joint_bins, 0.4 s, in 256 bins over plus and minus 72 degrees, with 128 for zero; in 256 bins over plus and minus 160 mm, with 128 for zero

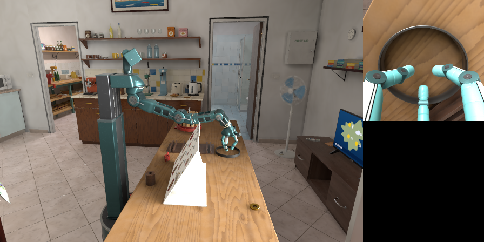R joints 13 67 37 15 -66 158, 725 -120 36, 0 0 -100, -99 -14 0, 36, tips 0 -26 152, 23 13 153, -23 13 153. Torso joints 548. Base. Camera 530 -1554 635, -8 96 -28, 100 8 0

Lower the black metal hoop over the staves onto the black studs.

128 128 128 128 128 128 255 128 66 116 185 161 116 71 161 117 128 128 128 128
